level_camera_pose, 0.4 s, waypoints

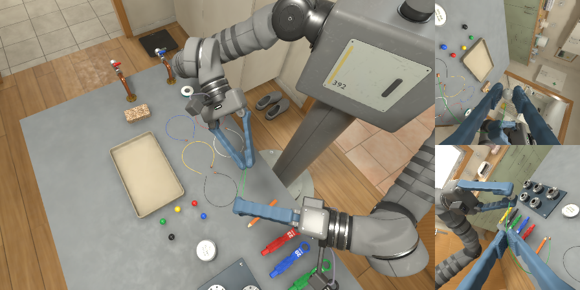R 80 493 209, 41 50 -76, -80 59 -4, 0. L 67 494 108, -87 39 30, -42 -91 -4, 19. Camera 815, 2 89 46, 100 -3 0
R520623302541550424420559496000 L517623277413539530458409496019

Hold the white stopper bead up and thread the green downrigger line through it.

R520623301541550424420559496000 L517623277413539530458409496016
